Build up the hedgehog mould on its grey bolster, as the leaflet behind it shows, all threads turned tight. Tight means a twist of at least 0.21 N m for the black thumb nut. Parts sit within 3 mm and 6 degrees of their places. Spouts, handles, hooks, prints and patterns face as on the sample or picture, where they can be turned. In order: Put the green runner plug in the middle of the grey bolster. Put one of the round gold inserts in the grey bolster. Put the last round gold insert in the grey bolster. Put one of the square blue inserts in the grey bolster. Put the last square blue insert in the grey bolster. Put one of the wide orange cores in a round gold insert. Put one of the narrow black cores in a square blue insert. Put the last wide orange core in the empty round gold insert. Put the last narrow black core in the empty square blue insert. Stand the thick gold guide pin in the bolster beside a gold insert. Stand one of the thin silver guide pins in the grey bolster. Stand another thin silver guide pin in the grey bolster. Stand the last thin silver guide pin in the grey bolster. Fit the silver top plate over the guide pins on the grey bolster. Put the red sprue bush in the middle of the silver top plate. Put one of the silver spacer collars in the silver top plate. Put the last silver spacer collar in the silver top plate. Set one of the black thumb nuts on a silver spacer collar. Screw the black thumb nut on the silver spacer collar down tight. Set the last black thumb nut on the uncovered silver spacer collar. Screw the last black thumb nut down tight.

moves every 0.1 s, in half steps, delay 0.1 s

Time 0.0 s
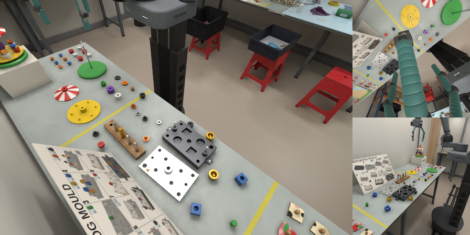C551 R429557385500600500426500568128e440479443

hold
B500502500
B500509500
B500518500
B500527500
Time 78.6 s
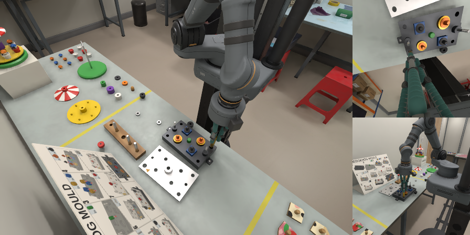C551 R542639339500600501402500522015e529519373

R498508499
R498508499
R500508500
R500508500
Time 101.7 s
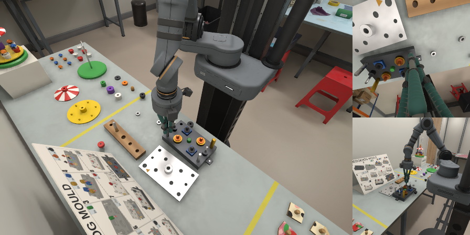C551 R497644352500600500402500522010e504520381

R500500500
R500498500
hold
R500496503
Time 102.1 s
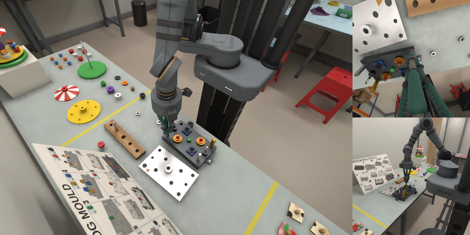C551 R497644352501600501402500522010e504520381

hold
R500500500
hold
hold
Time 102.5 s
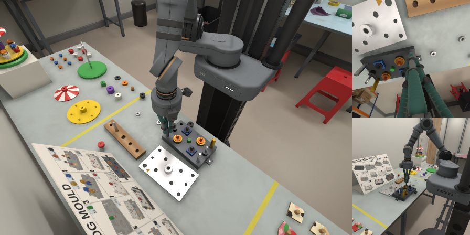C551 R497644352501600501402500522010e504520381

hold
R500500500500500500510
R500500500500500500508
hold
hold
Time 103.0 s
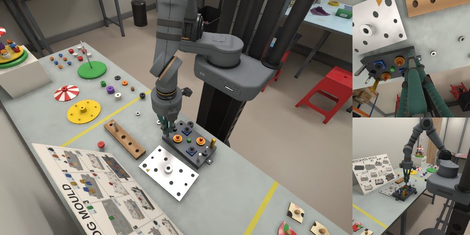C551 R497644352501600501402500522019e504520381

hold
hold
R500480500
R499460502
R495452503
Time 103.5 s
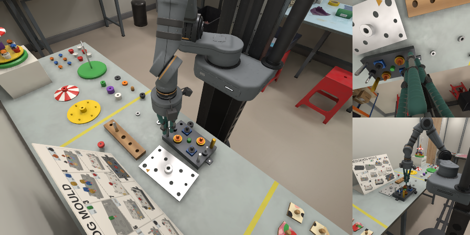C551 R497641352501600501402500522018e505518384

R483458504500500500508
R454474505
R425488507
R409498511
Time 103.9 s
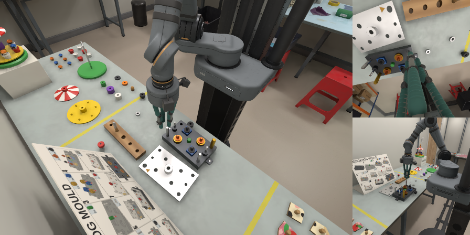C551 R490634353501600500402500522026e501515389

R402500513
R399498513
R397498512
R400500512
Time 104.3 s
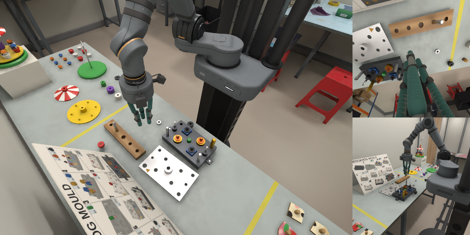C551 R469633355501600500402501522026e490519390

R402500513500500503500
R406502511
R416510509
R445522506
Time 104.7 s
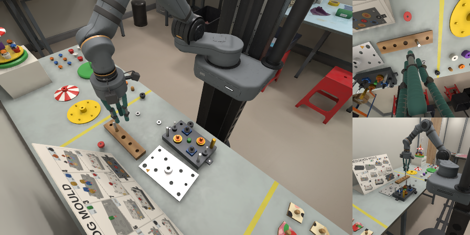C551 R448633358501600500402501522026e479524390

R473528503
R492518501
hold
hold
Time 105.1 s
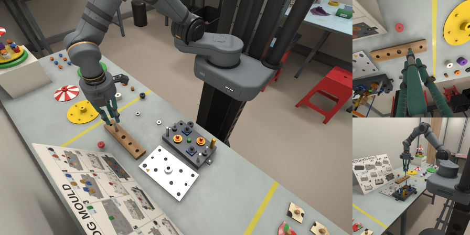C551 R442638358501600501402501522026e476527389

R501520498
R500538497499500502500
R500542497
R500534500
